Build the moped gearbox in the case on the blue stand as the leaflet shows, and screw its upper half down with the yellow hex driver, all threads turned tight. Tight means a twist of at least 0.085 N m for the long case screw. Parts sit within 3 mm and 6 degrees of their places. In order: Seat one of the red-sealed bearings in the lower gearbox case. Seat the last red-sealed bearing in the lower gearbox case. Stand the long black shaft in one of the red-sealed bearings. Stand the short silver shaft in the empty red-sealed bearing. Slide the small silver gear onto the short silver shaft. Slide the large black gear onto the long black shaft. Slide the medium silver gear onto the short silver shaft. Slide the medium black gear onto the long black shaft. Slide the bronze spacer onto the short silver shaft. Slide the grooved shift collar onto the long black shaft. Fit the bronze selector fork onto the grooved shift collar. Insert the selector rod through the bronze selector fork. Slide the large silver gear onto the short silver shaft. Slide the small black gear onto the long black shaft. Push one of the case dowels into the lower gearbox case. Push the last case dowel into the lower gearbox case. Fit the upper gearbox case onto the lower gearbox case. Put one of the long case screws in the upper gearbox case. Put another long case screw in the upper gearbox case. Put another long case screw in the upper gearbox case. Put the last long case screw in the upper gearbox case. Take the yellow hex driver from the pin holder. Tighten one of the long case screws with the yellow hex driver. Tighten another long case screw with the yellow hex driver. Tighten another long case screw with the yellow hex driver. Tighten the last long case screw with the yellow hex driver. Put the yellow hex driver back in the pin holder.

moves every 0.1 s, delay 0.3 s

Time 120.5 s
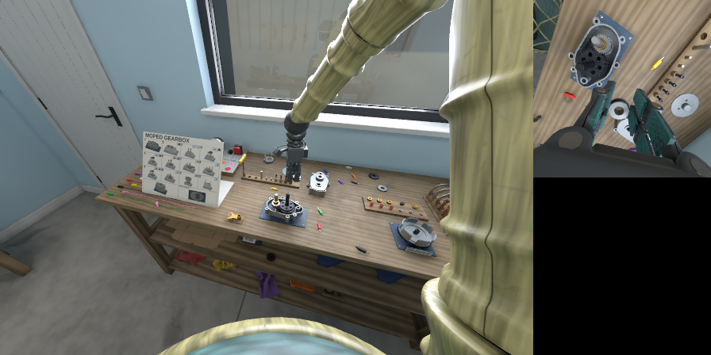C538 R523612392503600502510498599032e547469310

R492509487499506500500
R497506496
hold
hold
hold
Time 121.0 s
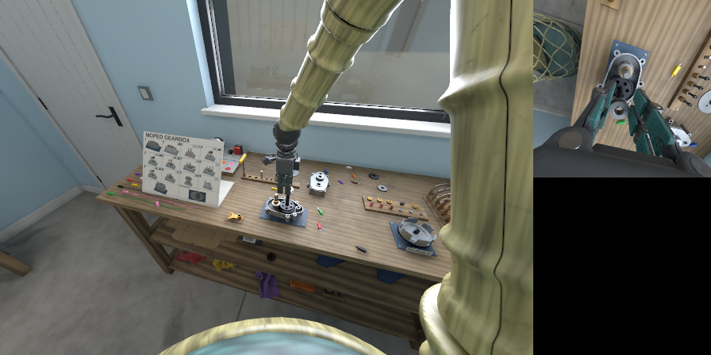C538 R516614380503600500527499596032e537466304

R500502500
R500505500
R500507500
R500510500
R500515500
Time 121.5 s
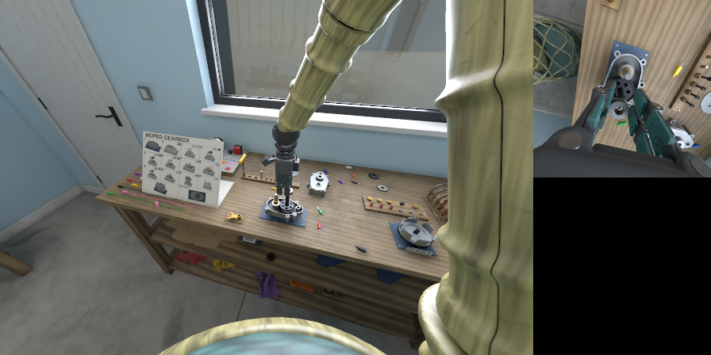C538 R516615380503600500527499596032e537466305

R500520500e500508514
R500526500e498511518
R500528500
R500524500
R500515500
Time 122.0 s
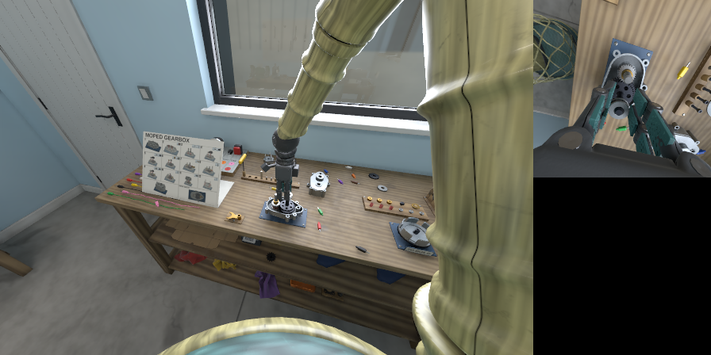C538 R516625380503600500527499596032e535471311

R500507499
hold
hold
R500500500
hold
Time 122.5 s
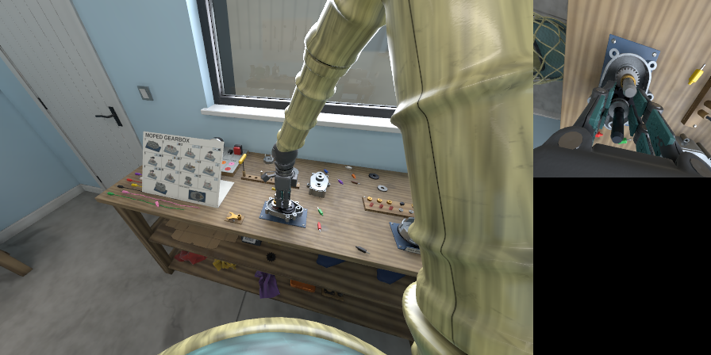C538 R516632380503600500527499596032e533474316

hold
hold
R500500500500500500514
hold
hold
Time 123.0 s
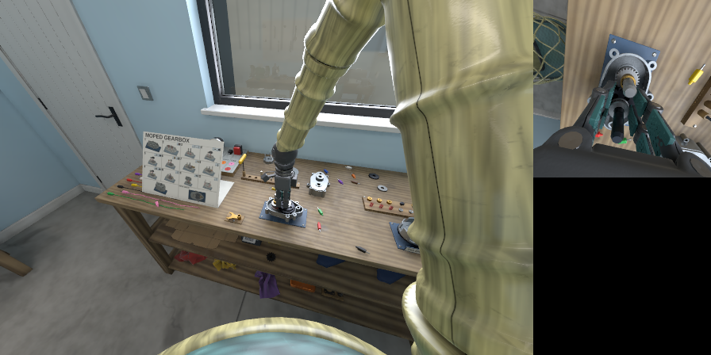C538 R516632380503600500527499596032e533474316

hold
R500496499
R500488499
R500477499
R499466499
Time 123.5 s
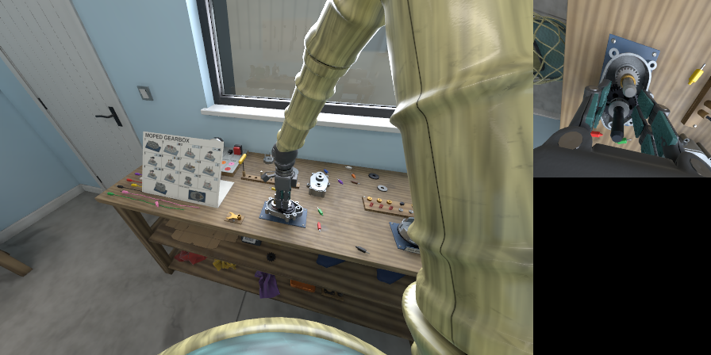C538 R516632380503600500527499596046e533474316

R494462499e508482475
R483470497500500501500
R471483495
R459498494500500501500
R452510492500499501500
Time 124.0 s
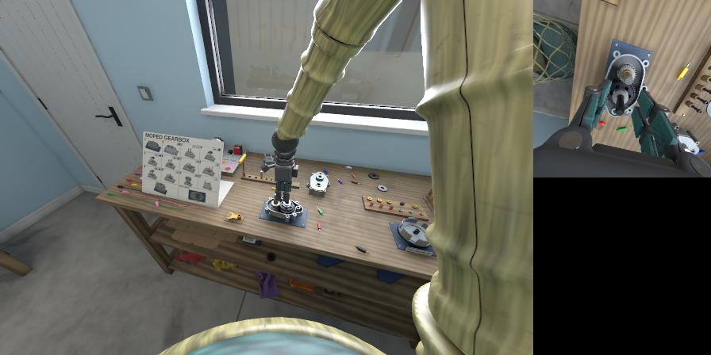C538 R514617380503600501527499596046e535466305

R452517492e471510506
R453520492e471512508
R453521492501500502500
R455521492
R460522493e477515510
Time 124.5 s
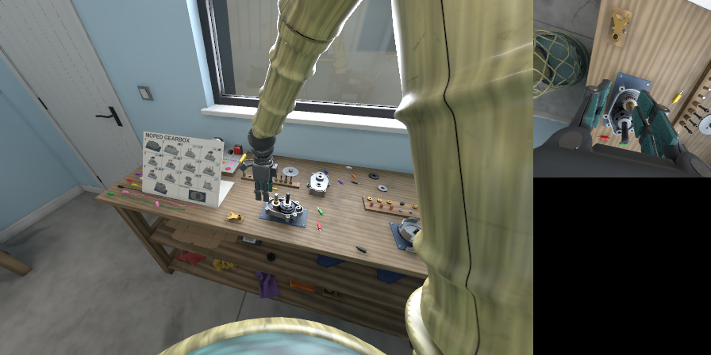C538 R491619376502600501526499597046e520470305

R468523494500499501500e489516517
R482523498
R494518499
R499509499
hold
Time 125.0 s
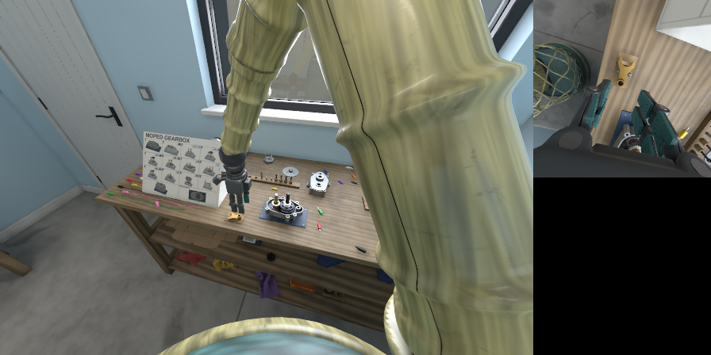C538 R470632372500600501525499597046e508479311

hold
hold
hold
R500509500500500501489e505505510
R500519499e506511517
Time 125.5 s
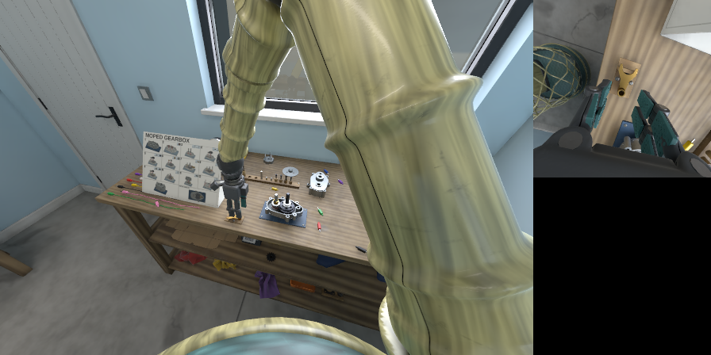C538 R469635372500600501525499597046e507480313

R501522500e501513516
R500518500e497511511
R500510499e497506506
R500503499e498502501
hold
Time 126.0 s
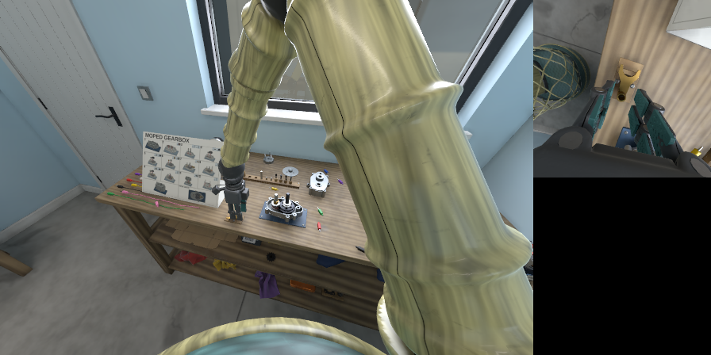C538 R469643372499600501525499597035e508484319

hold
R500499500500500500465
hold
R500500500
hold
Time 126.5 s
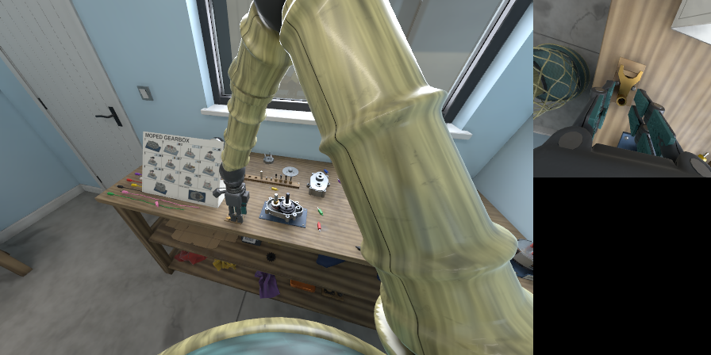C538 R469644372499600501525499597035e508485319

hold
hold
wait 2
R500498500
R500491500
R500481500e507489491
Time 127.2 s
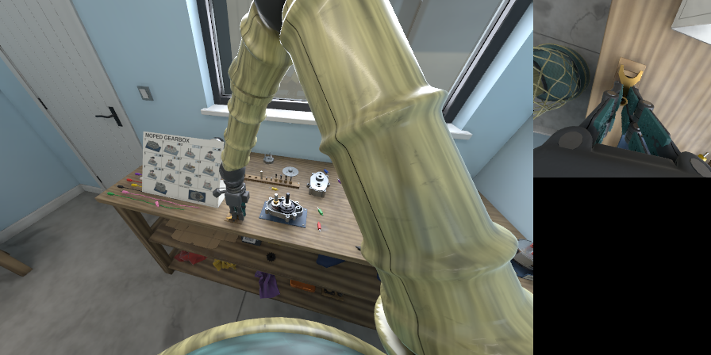C538 R469644372499600501525499597011e508485319

R500468500e512482485
R503460500e516478480
R512460500e522477480
R523463500e529478483
R534469501e534480486
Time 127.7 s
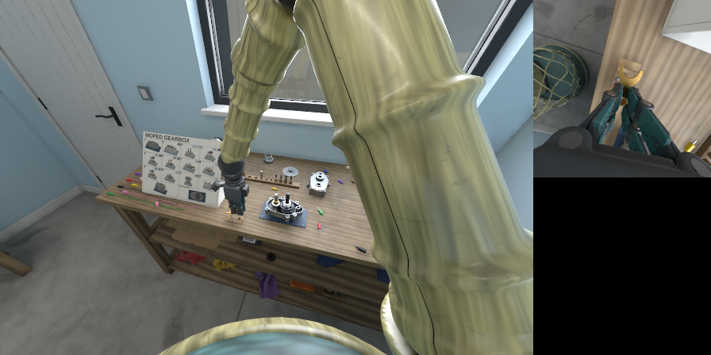C538 R470629372499600502525499597011e513478313

R543474502500501499500e537482487
R546478502
R546480502
R547483501
R549487501e536491491
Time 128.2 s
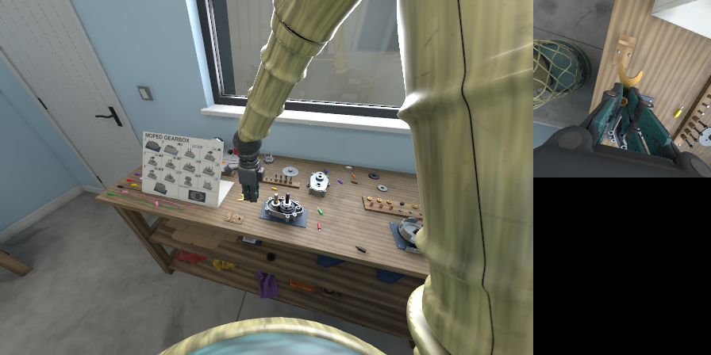C538 R489615373499600502526499597011e531467304

R550492502e537494494
R552496502
R551498502500501500500
R550500502
R545507502e526502502
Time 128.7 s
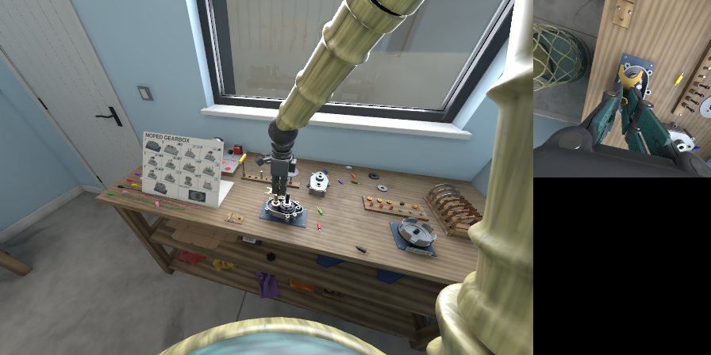C538 R519609373499600502526499597011e551462299

R536514502e519505508
R522527502e506510518
R508536501e494515526
R501535500e489515525
R499526500e491511519
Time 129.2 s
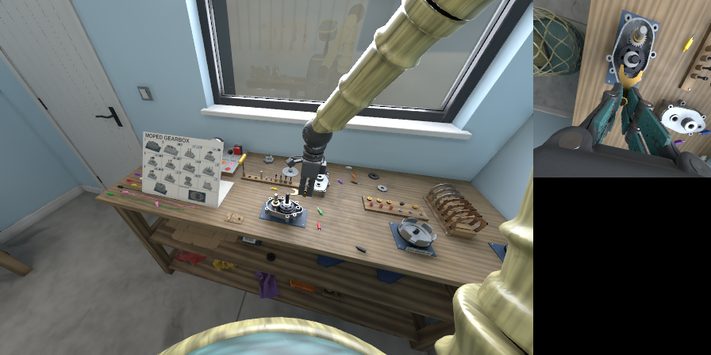C538 R538618374499600501527499596011e564464302

R499513499e496506511
Re499502503
hold
R500499500
R500500500
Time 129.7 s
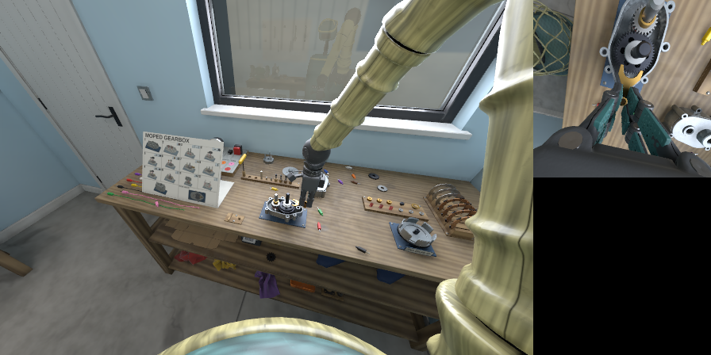C538 R538628374499600502527499596011e560469311

R499502500499499498500
R497503500499499496500
R495504501499499495500
R495503501
R496503501
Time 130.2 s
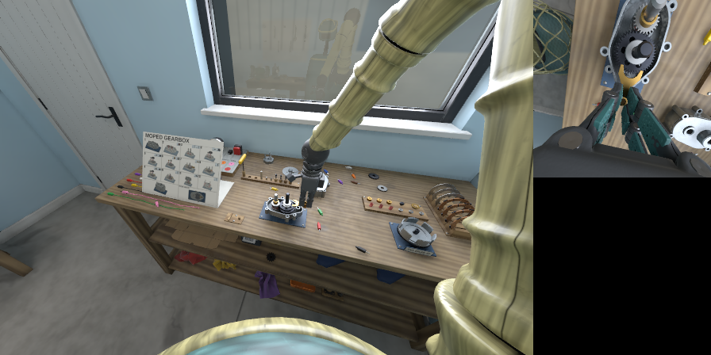C538 R537629374503600501526499597011e557470311

R496502501
R495500501
R494499501
R494500501
R494500501
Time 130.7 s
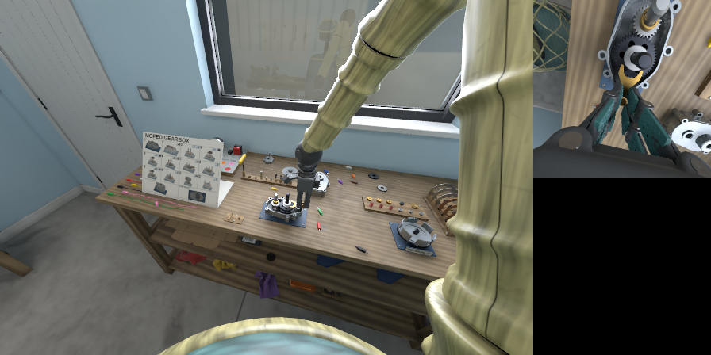C538 R535630375504600500525499597011e552470313

R494500502500500501500
R494500502500499502500
hold
R499500500501500501500
hold
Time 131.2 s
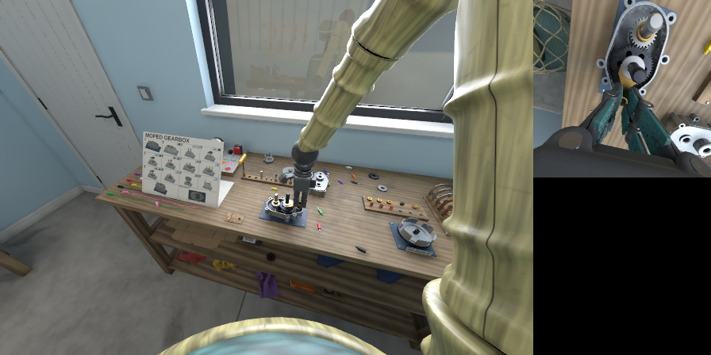C538 R532630376503600500525499597011e551471314

R499499499500500500500
hold
hold
R500500500500500500517
hold
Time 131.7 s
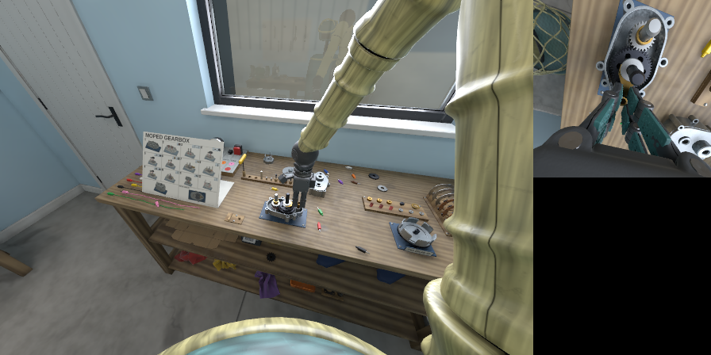C538 R532630376503600501525499597011e551471314

hold
hold
R500499500
R499492500
R499483500e508492488
R499472501e511488482
